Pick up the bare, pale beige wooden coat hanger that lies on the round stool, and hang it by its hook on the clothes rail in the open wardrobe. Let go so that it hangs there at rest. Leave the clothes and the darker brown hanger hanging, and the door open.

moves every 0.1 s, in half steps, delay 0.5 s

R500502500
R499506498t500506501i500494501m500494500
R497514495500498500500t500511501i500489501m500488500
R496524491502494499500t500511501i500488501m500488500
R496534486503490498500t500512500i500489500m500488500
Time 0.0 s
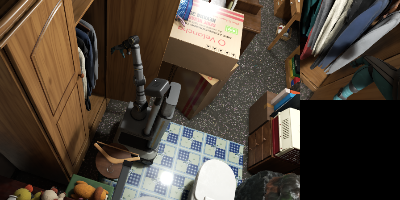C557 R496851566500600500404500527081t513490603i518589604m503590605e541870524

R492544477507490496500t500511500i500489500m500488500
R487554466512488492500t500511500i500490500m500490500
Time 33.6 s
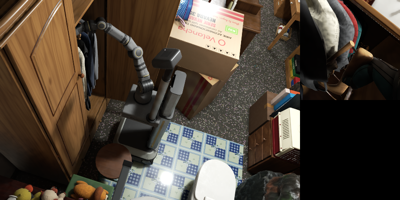C557 R416774537408515535465506406009t514528604i519549605m503549605e529811542

R486540504504500517500
R486538504504500517500
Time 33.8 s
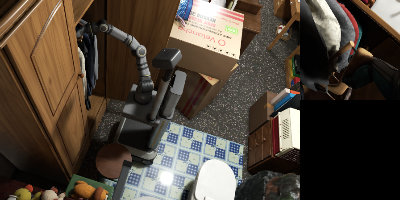C557 R418777536407513536465505407009t514528604i519549605m503549605e535811545

R486536504504498514500
R486534504504500514500
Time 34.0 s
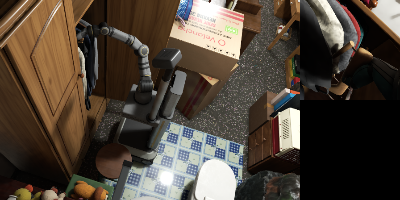C557 R419780536407508535465505406009t514528604i519549605m503549605e538813548

R488530503505500511500t501518492i498488495
R492522503503500508500
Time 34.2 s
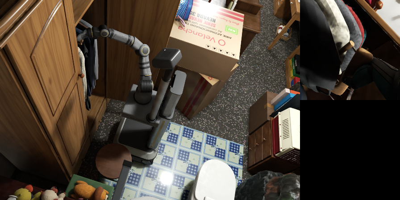C557 R418783536407504536464504407009t514528604i519549605m503549605e539814550

hold
hold
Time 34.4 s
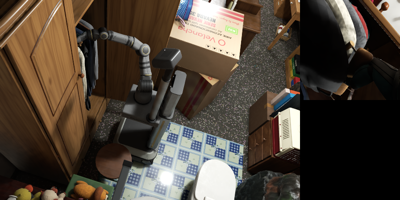C557 R416786537406499535465504407009t514528604i519549605m503549605e540816552

R500504500500500500500
hold
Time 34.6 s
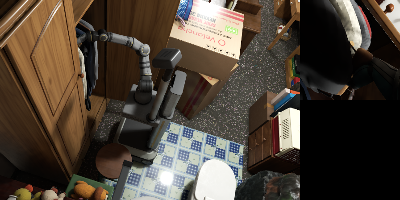C557 R415788537407495535464504407009t514528604i519549605m503549605e540817553

Rt501515495i499491497m500495498
Rt500505498i500497499m500498499
